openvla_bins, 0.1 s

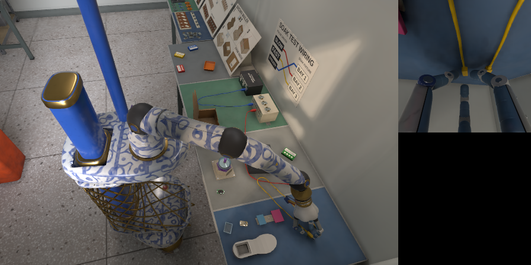R 444 396 950, 33 88 34, 95 -30 -13, 26, tips 0 -21 146, 18 10 147, -18 10 146. Base. Camera 1808, 4 -60 -80

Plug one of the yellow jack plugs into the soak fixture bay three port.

128 129 130 128 128 128 46 128 128 128 128 128 128 128 128 128 128 128 128
